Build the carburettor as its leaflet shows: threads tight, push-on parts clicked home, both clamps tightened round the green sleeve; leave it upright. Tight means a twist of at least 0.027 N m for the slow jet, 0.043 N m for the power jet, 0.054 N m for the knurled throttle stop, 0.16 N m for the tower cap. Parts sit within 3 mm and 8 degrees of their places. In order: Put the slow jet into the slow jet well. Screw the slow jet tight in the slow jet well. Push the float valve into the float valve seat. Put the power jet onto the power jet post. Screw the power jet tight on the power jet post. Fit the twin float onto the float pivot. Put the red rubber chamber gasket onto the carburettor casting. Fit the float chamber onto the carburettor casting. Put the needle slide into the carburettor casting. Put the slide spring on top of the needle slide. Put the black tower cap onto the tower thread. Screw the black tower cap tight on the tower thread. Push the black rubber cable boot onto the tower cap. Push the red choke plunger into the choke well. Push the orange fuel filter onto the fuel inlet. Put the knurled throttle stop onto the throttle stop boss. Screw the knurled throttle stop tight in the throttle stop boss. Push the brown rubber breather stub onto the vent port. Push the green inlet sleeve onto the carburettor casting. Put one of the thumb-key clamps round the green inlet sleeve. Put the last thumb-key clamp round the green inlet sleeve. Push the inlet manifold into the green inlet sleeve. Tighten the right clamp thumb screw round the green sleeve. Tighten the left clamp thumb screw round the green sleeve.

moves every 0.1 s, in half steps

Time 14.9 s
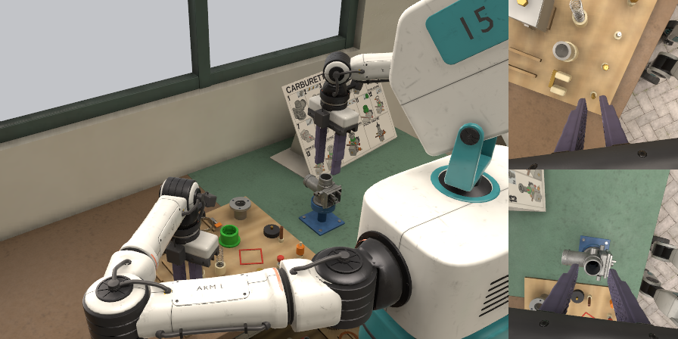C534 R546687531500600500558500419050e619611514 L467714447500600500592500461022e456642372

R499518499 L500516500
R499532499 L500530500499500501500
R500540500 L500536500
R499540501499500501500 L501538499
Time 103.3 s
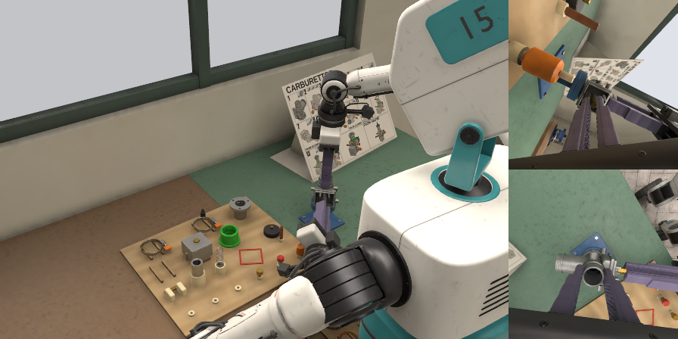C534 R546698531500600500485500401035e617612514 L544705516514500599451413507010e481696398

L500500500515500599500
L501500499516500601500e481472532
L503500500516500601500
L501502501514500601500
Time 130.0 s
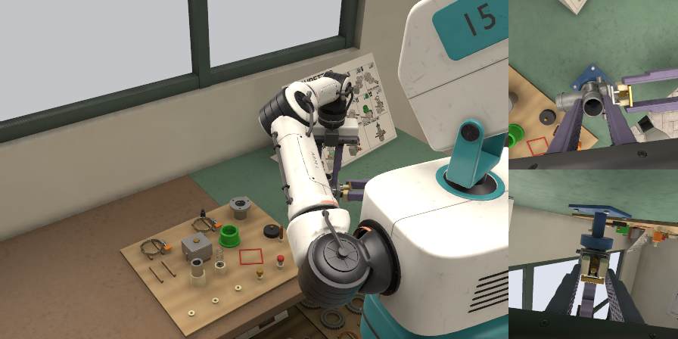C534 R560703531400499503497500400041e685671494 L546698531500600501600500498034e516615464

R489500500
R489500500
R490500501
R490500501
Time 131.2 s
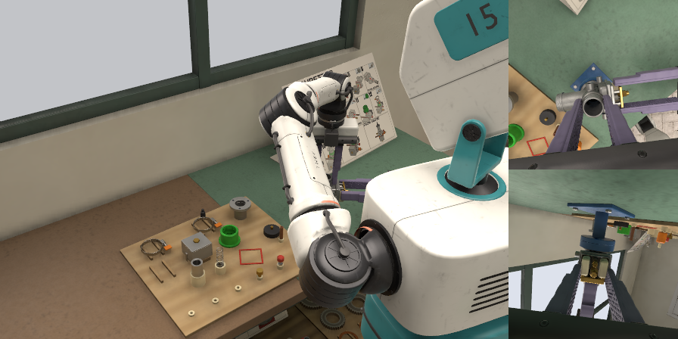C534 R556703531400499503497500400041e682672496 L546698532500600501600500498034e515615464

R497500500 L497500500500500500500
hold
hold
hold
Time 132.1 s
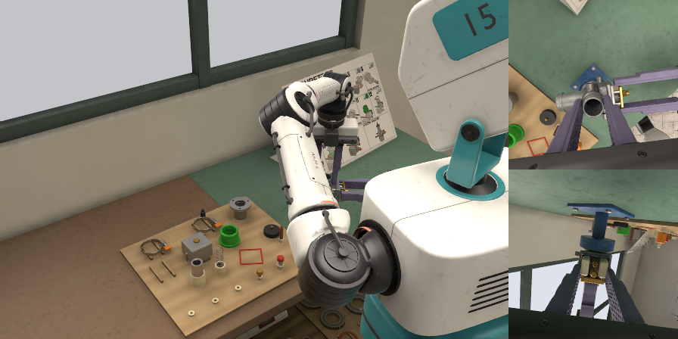C534 R556703531400500503497500400041e683672496 L546698532500600501600500498034e516615464

hold
R497500500500500500513 L497500500500500500516
hold
hold
hold
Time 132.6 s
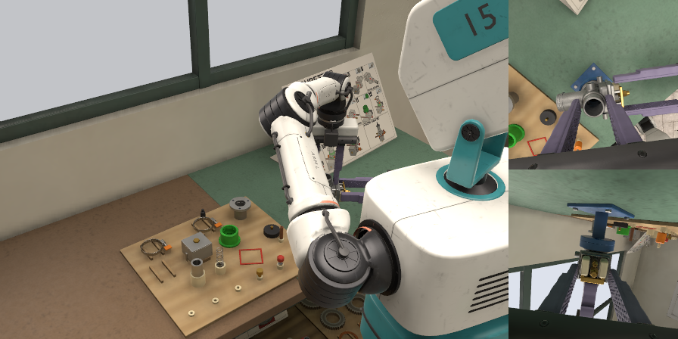C534 R556703531400500503497500400054e683672496 L545698532500600501600500498050e516615464

R503500500
R521500499503500500500 L503482500
R542500498506500497496 L501462499500500500468
R551498498516498485500 L490454487508498500500
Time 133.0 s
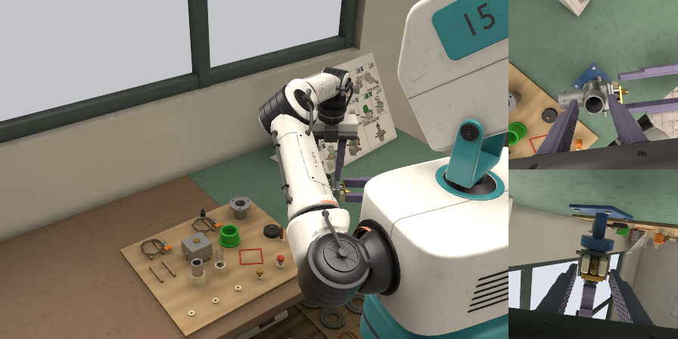C534 R560703531400501503497502400054e686670494 L545694532500600501600500498050e516613463

R548496498529496469500 L477460470517496500500
R533490496535494461500 L461484448520494500500
R517486498536492460500 L448514434518494502500
R503480500536488460500 L441532430516496502500
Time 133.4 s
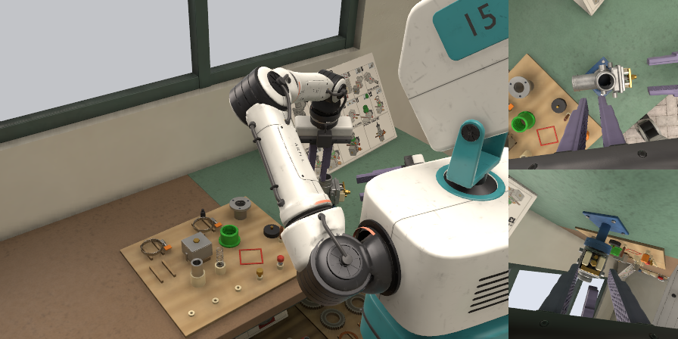C534 R568701530404527502505527404050e693655494 L537690521498599515600501502018e501599451

R493476501533486460500e484414527 L439536428514496500500e416488439
R483472502533484460500e471416531 L439536428511496500500e402518441
R476472501533480460500e454408533 L439538431511498500500e401540440
R474472502532478458500 L436540434510498502500e402554436
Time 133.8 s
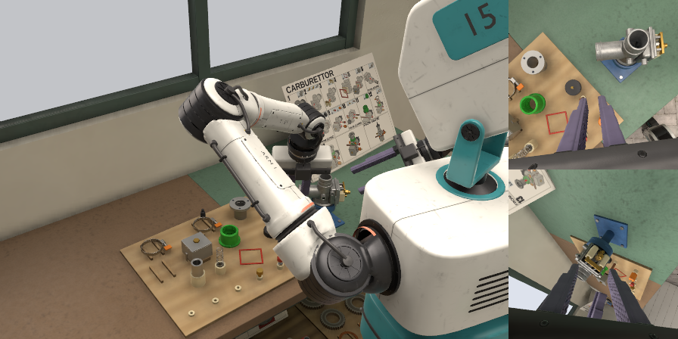C534 R565696530414550501524544414050e687636501 L526697508498597525600501505018e481601437

R473470504531476460500 L435538435510498502500e409558429
R470468504529474458500 L433538436511498500500e418566421
R469470502526474458500 L433542439510498499500e424580412
R467472501525470459500 L435546446511496500500e437580408
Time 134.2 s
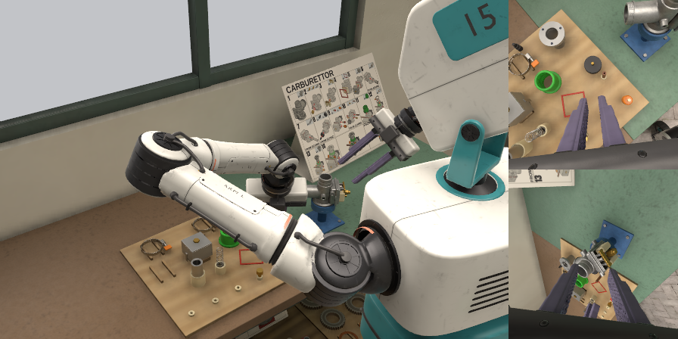C534 R558689531436577501558549435050e669615506 L509707492498594534600500507018e462616419

R466474499521468461500 L436550453511496500500e452578407
R467476501518466461500 L454546472510498502500e472558436
R467478501518464461500 L473538492507498502500e489538474
R470486501513464462500 L490524501e495522491
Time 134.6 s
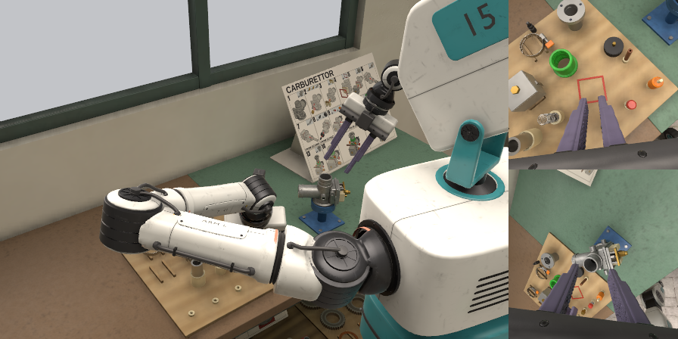C534 R552684531459591500582538457050e646606507 L500716485497591541600500508018e455630405

R475492499511464462500 L496510501
R479500498508464462500
R484508501506464463500
R492518500505470470500
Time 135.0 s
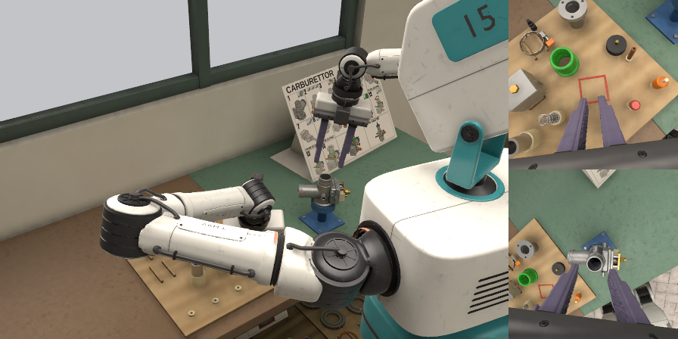C534 R547683531490600499599510488050e623607504 L499718485496591542600500509018e455631404

R497522500503480480500
R503516500500490489500
hold
R500502500
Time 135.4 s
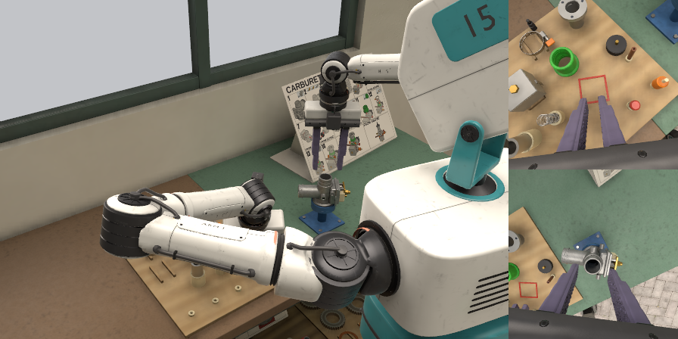C534 R546687531501600500600499498050e615610503 L499718485496591542600500509018e455631405

hold
R500502500
R500514503 L501510507
R499530504501502501500 L502524517503500500500
R499540504 L501532521
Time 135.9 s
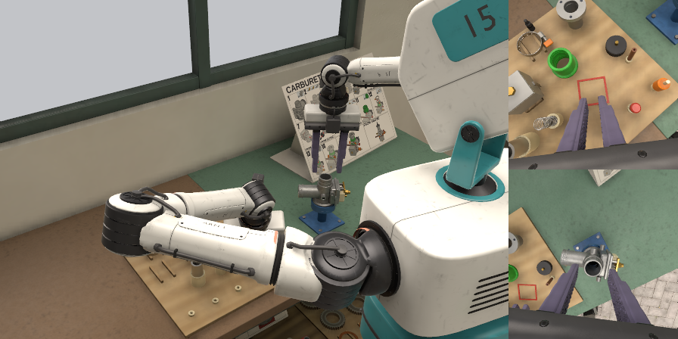C534 R546690531500600500600500498050e615611504 L499721487496591542600500509018e455632407

R500540503 L498532518
R500534500 L498528513500498500500
R500524500 L500522508
R500514500 L500510506
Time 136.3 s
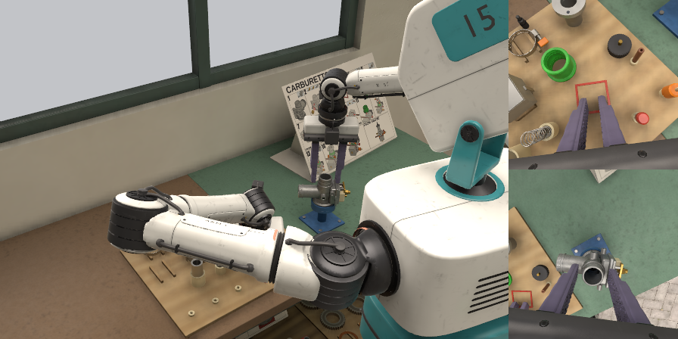C534 R546697532500600500600500497050e615614505 L499727490496590542600500510018e456635411

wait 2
R500500500500500500460
R500500500500500500460
R500500500500500500460
hold
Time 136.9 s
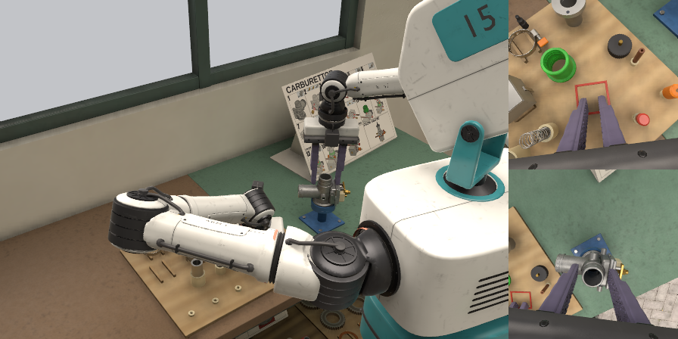C534 R546698532500600501600500497050e615615505 L499727491496590542600500510018e456635411

hold
R500500500500500500466
L500502500500500500513
hold
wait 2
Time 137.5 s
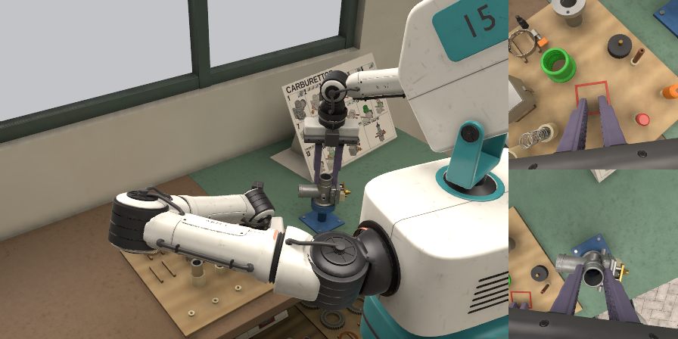C534 R546698532500600501600500497035e615615505 L499727491496590543600500510028e456635411

hold
hold
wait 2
R499498501500520500500 L501486501501502499500
R499498501499542501500e494488494 L503470503504506496500
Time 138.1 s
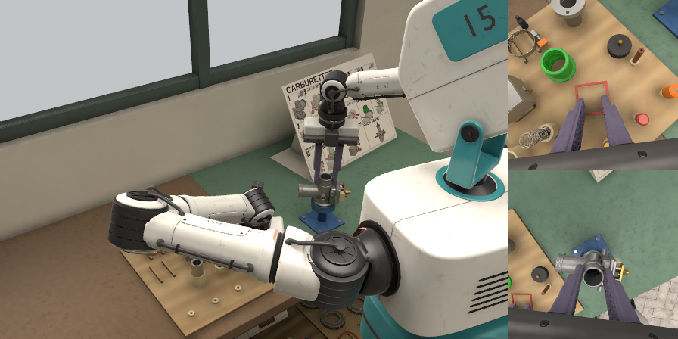C534 R546698532500600500600500491035e615615505 L499726491496590543600500509028e456634411

R500496500499560501500 L508460506507508493500
R500496500501574501500 L511460509509510492500
R499494501500582500500 L515466510509512492500e496488476
R499496501500582500500 L520470512510514493500
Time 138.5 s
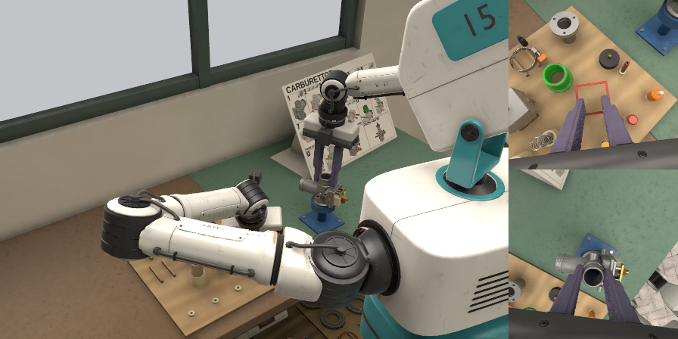C534 R546698532500600500581500441035e613612503 L501717492505587548600494501028e455632405

R499498501501582501500e500496500 L521476513511514492500
R499498499501582501500 L520480515511512492500
R499496501500582503500 L520482515511512492500
R499496501500582503500e506502503 L522484515511512492500
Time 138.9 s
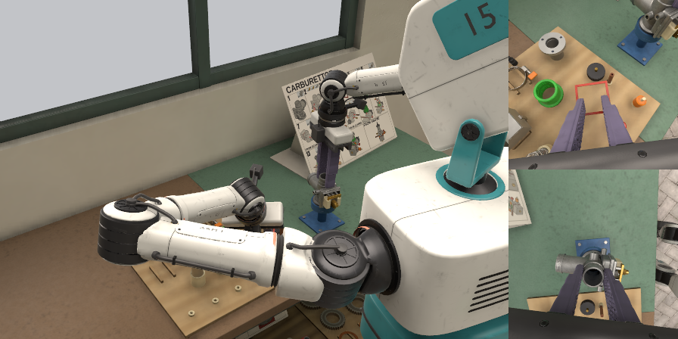C534 R546698531500600500531500405035e613610503 L506713496515582555599488490028e454632401

R499496501500584500500 L521486513513512493500
R499498501500584500500e500500500 L521490513513512493500
R499498501501582501500 L521490513514512492500
R499500501501580501500 L521492513514510492500
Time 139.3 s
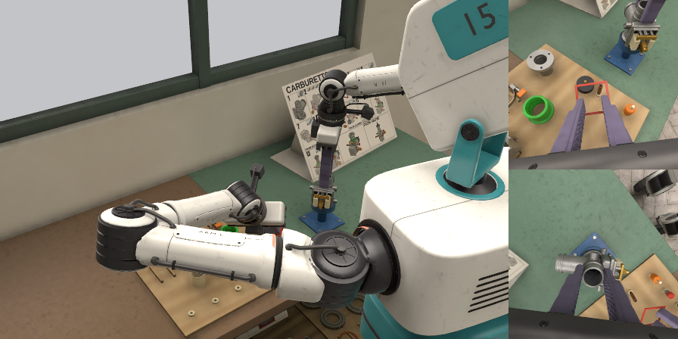C534 R546698531500600500468500405035e613611503 L511710499525576561597484480028e454634400

R499500501500566503500e504500501 L520494512513510493500
R499500501501550501500e507508507 L520494512513512493500
R500500500500528500500 L520494512513510493500
L517494512514510492500
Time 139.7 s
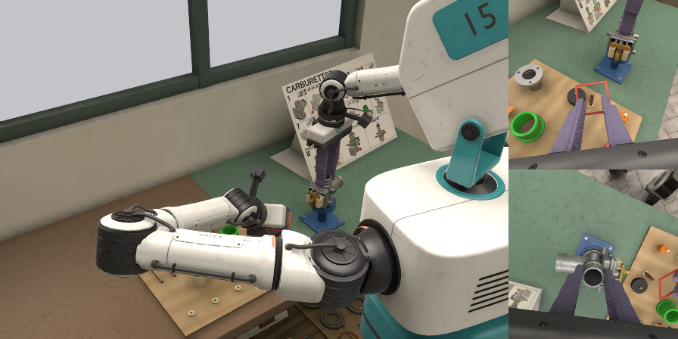C534 R546698532500600500435500424035e613612503 L515708501534568565594482471028e453636399

R500500500 L515496510516510493500
L515498510514510495500
L517498509514510495500
L515496510516510493500
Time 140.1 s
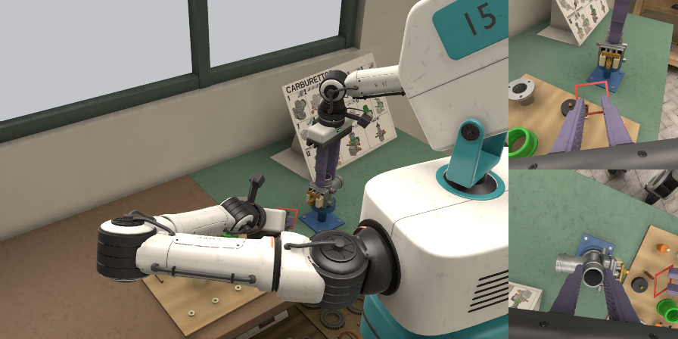C534 R546698532500600500434500425035e613612503 L518708503541560569591481462028e453638399

L514498509516508493500
L513498507516508493500
L510498507517508495500
L510498507517508495500
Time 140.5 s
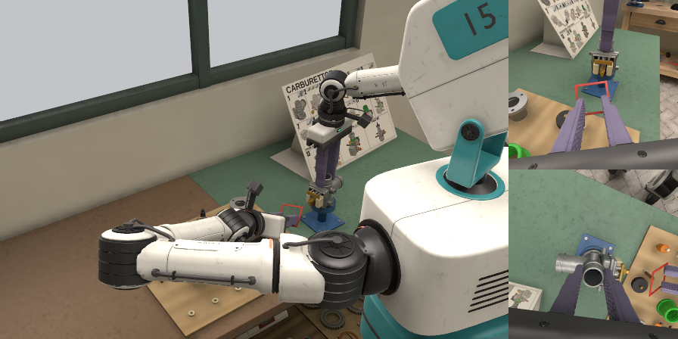C534 R546698532500600500434500424035e613612503 L522707506549547573587482453028e453643399

L510498507516508493500
L510498507516508496500
L510500507516506496500
L508500506517506495500
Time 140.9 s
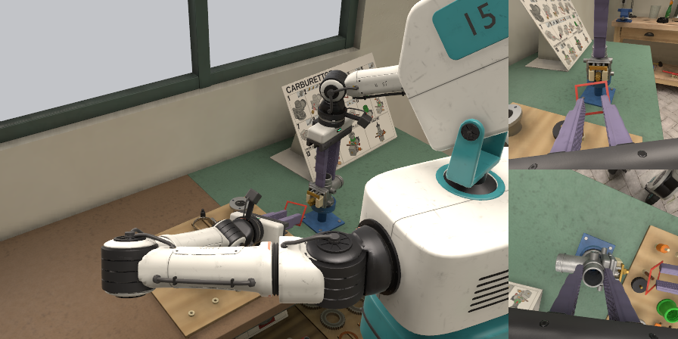C534 R546698532500600500434500424035e613612503 L524707507554538575583485447028e454647399

L507498504517506495500
L508498506517506495500e504532499
L507500507517506495500e504530501
L506500506517504495500
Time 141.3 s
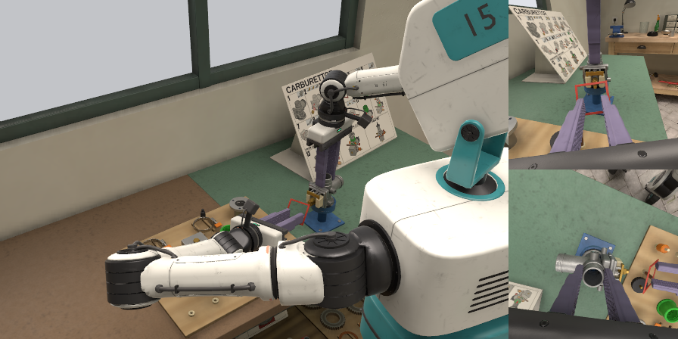C534 R546698532500600500434500424035e613612503 L526707508560524576580490441028e455654399

L507498507517504495500
L507498507517504495500
L508498509517504495500
L510498510517504495500
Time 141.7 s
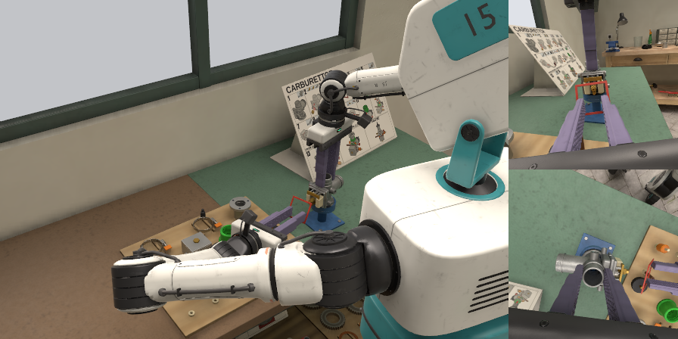C534 R546698532500600500434500424035e613612503 L527706510563512577577495437028e456659402

L511498512517504495500
L514496514516502496500
L517498520511500497500
L518500522506500497500
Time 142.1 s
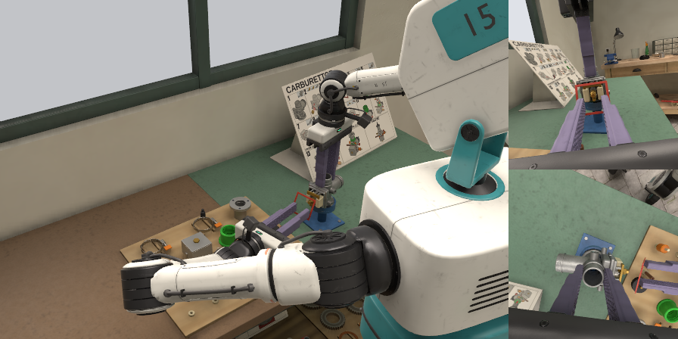C534 R546698532500600500434500424035e613612503 L530706513565501576576500435028e458664406

L512498516
hold
hold
hold
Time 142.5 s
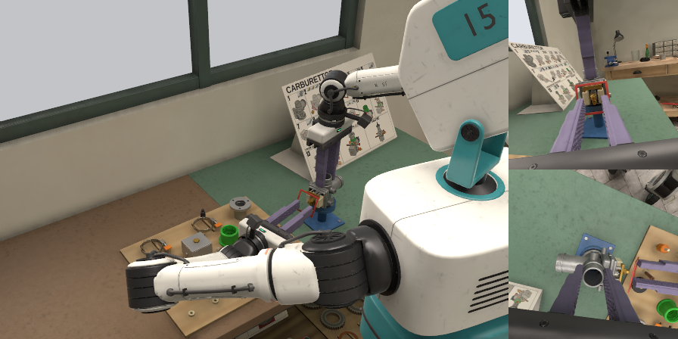C534 R546698532500600500434500424035e613612503 L532706516565500576576500435028e459666408

L506502503500498500500
L511504509499496499500
L515502513500490497500
L517500514501488499500
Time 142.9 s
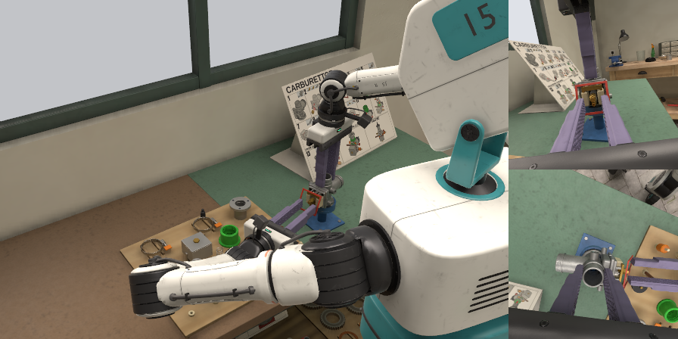C534 R546698532500600500434500424035e613612503 L534706517562499579578499438028e460669408

L515500513500488500500
L514500512500488500500
L511500509
L507500507
